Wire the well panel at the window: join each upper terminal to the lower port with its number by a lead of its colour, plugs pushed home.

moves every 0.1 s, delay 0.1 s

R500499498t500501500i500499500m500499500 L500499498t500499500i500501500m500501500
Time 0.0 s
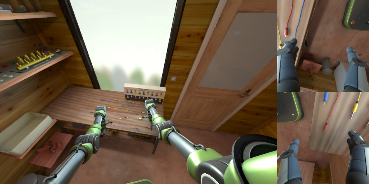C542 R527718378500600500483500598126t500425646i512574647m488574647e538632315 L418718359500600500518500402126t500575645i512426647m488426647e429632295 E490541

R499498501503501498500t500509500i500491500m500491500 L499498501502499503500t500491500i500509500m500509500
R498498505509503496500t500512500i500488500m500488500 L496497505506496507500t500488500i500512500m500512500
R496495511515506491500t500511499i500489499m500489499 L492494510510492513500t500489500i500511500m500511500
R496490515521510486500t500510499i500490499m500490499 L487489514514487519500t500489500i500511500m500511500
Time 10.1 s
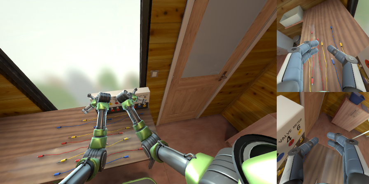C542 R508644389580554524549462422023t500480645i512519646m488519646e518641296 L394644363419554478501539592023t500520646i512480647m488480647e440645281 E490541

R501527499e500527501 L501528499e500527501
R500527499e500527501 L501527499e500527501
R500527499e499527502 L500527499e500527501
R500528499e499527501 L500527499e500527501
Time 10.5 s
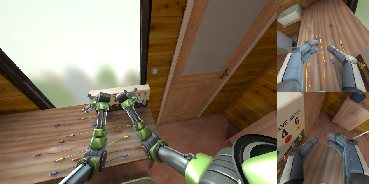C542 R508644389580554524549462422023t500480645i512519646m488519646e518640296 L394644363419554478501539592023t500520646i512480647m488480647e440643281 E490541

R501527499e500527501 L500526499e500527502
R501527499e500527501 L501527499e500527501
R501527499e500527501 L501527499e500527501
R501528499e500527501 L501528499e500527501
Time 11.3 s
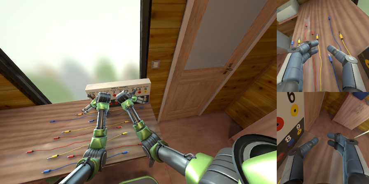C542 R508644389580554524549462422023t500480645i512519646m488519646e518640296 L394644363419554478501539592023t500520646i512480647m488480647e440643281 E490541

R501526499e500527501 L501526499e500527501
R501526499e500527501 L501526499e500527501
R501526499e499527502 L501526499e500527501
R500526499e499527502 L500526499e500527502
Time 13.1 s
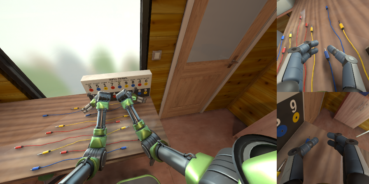C542 R508642389580554524549462422023t500480645i512519646m488519646e517640296 L394643363419554478501539592023t500520646i512480647m488480647e440644282 E490541

E540557
E540558
E528540
hold
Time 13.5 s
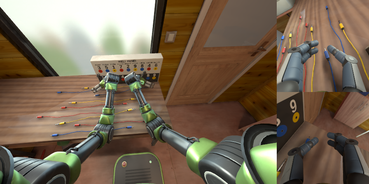C553 R529639389583554514539462416023t500480645i512519646m488519646e526637296 L412639378417554489513539591023t500520646i512480647m488480647e447641292 E497552

hold
hold
hold
hold
hold
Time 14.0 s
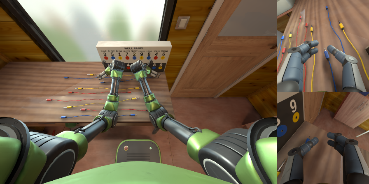C557 R537638388583554509535462414023t500480645i512519646m488519646e529636296 L420638384416554493517539591023t500520646i512480647m488480647e451639295 E500556

R498502508499499500500t500497500i500503500m500503500 L499501499500496500500t500503500i500498500m500498500
R494505517499498500500 L498505499500492500500
R491511525500496500500 L495511499501486500500i500498500m500498500
R489517528502495501500 L494517500501483500500
R490524523502495501500 L495523500501485500500
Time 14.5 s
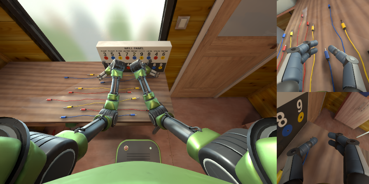C557 R535639393583554510536461415028t500477645i512522646m488522646e528633298 L419639383417554487511539592027t500523646i512478647m488478647e451638297 E500556

R493526516 L497525499500490500500
R497521507500498500500 L499520498500495500500
hold
L500504499
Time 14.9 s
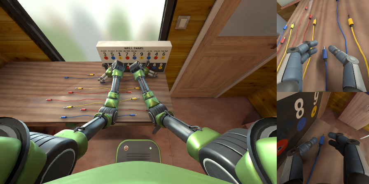C557 R532647399583554514540462416028t500477645i512522646m488522646e527632299 L418647383420554476498538592028t500523646i512478647m488478647e450637299 E500556

hold
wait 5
R500499500
hold
hold
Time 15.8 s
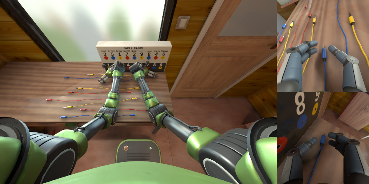C557 R532648399583554515540462417028t500477645i512522646m488522646e527632299 L418648383420554475498538592028t500523646i512478647m488478647e450637299 E500556

hold
R504499499500501500500t500504500i500496500m500496500 L504500498500501500500t500496500i500504500m500504500
R507500499500502500500t500507498i500495499m500495499 L507502498t500493498i500505499m500505499
R509504499500503500500t500503500i500497500m500497500 L508506498500502500500t500497500i500503500m500503500
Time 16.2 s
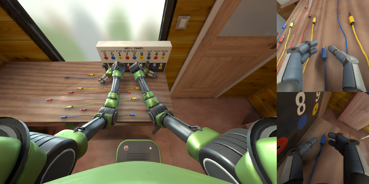C557 R533648400583554514540462417025t500479645i512521646m488521646e528632300 L418648383420554476498538592025t500521646i512480647m488480647e450637299 E500556

R508509499t500508497i500494498m500494498 L507511498t500493498i500505499m500505499
R505513499500502500500t500515494i500488496m500488496 L504514498t500501500i500500501m500500501
R502514499t500502500i500498500m500498500 L502514498i500499500m500499500
R501510499t500493503i500504502m500504502 L501510499t500503501
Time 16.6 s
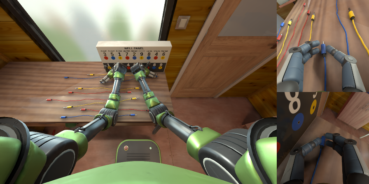C557 R535650399583554512538462416009t500488642i512514644m488514644e528632300 L420651383419554477499538592016t500516644i512483646m488483646e451638297 E500556

Rt500490504i500507503m500507503
Rt500493502 Lt500504502
Rt500493502
Rt500492503 Lt500505502
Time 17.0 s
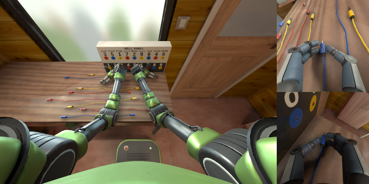C557 R535652400583554512537462415015t500486644i512518647m488518647e528633300 L420652384419554478499537593017t500516644i512482646m488482646e451638298 E500556

Rt500491503 Lt500506502
Rt500490504 Lt500500501i500494500m500516496
Rt500489504 Lt500482496
Rt500488504 Lt500482496m500513497
Rt500487503 Lm500514496
Rt500486503 Lt500488496m500519494
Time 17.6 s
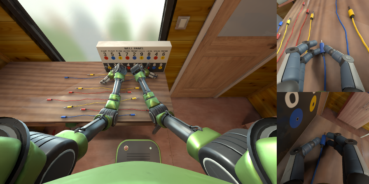C557 R535652400583554512537462415016t500485644i512518647m488518647e528632300 L420653384419554478499537593011t500510644i512477646m488488646e451638298 E500556

Rt500486503 Lm500520493
Rt500486503
Rt500486503
Rt500486503
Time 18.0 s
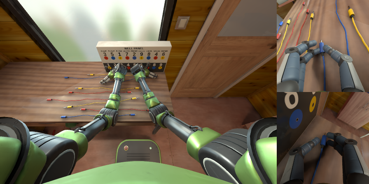C557 R535652400583554512537462415018t500483645i512518647m488518647e528632300 L420653384419554477500538593010t500509645i512476646m488487647e451638298 E500556

Rt500485503
hold
hold
Rt500499501i500506500m500493500
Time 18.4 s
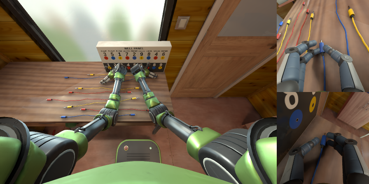C557 R535652400583554512537462415019t500482645i512518647m488518647e528633300 L420653384419554477500538593010t500509645i512476646m488487647e451638298 E500556

Rt500508501m500484496
Rt500519496i500505500
hold
Rm500484494
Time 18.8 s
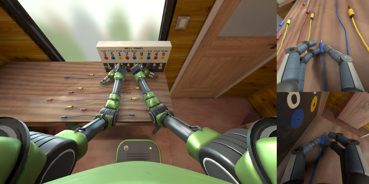C557 R535652400583554512537462415011t500488645i512523647m488511646e528632300 L420653384419554477499538592010t500508645i512476646m488487647e451638298 E500556

Rm500480491
Rt500509497m500479491
hold
hold
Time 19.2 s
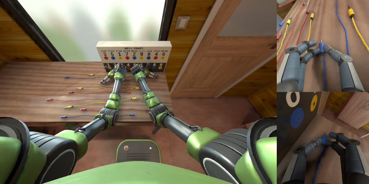C557 R535653400583554512537462415010t500491645i512524647m488513647e528632300 L420653383419554477499538592010t500508645i512476646m488487647e451638298 E500556

R500497498 L499499497500501500500
R500491497500498500500 L499493496500502500500
R499484494500495500500 L500486494500505500500
R498478491501491500500 L502479492500509500500
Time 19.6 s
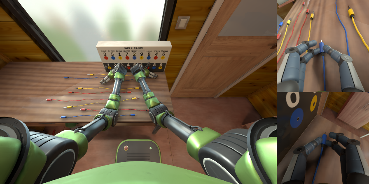C557 R535652399583554512537462416010t500491646i512524647m488512647e528633300 L420652383419554478500538592010t500508645i512476646m488487648e451638297 E500556

R497477487501487500500 L505477489500513500500
R496480485500485500500 L506480487500515500500
R496485486500485500500 L506485488500514500500
R497490489500488500500 L504490490500511500500
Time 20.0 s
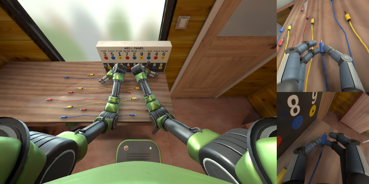C557 R534645397581554522548462421010t500491646i512524647m488512647e530637295 L421646380417555488511538592010t500509645i512476646m488487648e451641292 E500556

R498494493500492500500 L503494494500507500500
hold
hold
hold
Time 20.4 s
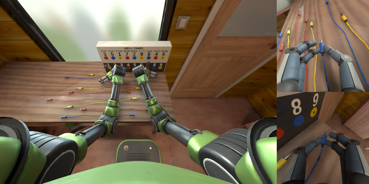C557 R533643394578555531556462426010t500491646i512524647m488512647e532639291 L422644378416555496521538590010t500509645i512476646m488487648e450643288 E500556

hold
hold
R501497490500498501500 L507496492501503500500
R501494482501495503500 L516491487501507499500
R501490477501489507500 L535483487501516497500
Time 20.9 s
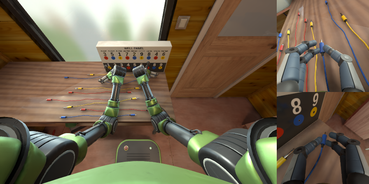C557 R533643393577555532557462427010t500491646i512524647m488512647e532640290 L423643377416555498522538590010t500509645i512476646m488487648e451644287 E500556

R502487478500483510500 L553476491501524496500
R503486483500478512500 L566472498501531495500
R503486488501474513500 L572471503500535496500
R502487491502471512500 L572472506499537497500
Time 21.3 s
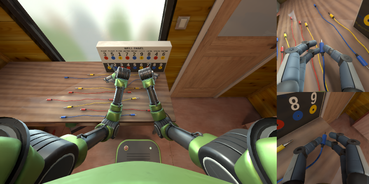C557 R533639387564563545573469439010t500491646i512524647m488512647e536644284 L440636376421558520546536581010t500509645i512476646m488487648e453646283 E500556

R502488493503470512500 L570473508499539498500
R502489494504469511500 L568474509500539499500
R502489495506470511500 L567474509501539499500
R501489495508470511500 L566474509501539500500
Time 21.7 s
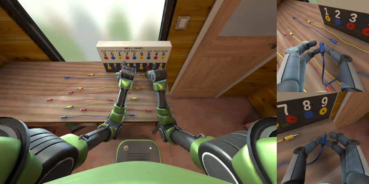C557 R533636386537567564592482466010t500491646i512524647m488512647e543648278 L462628379437560550576535554010t500509645i512476646m488487648e457645282 E500556

R501488495509471511500 L567474510502538501500
R501487496510473511500 L569474510503538501500
R501488498511474512500 L571474512503538502500
R500492503512476512500 L573476515503537502500
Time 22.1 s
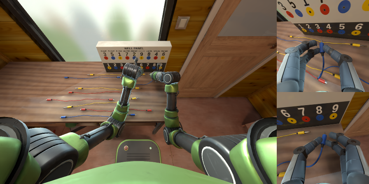C557 R533633385506563577600495496010t500491646i512524647m488512647e550650273 L485620383463558573592535519010t500509645i512476646m488487648e461643285 E500556

R500499510512479513500 L574478519503535502500
R498510522511483512500 L569485527503530501500
R497521532509487511500 L560493533502525501500
R496526536506492508500 L541501534501517500500
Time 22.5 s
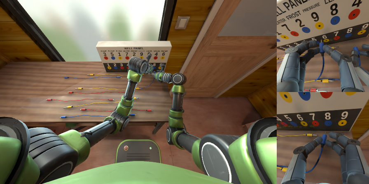C557 R532633390480552583598508519010t500491646i512524647m488512647e554650272 L509613391491555583591538485010t500509645i512476646m488487648e467638292 E500556

R496526533 L523506529500509500500
R497518522 L508506519
hold
hold
